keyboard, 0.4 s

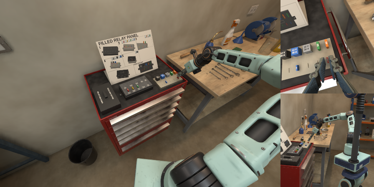R 294 544 655, -23 86 46, 89 -1 46, 14. Camera 609, 0 76 65, 100 0 0

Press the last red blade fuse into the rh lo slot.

> a4 f18 w7
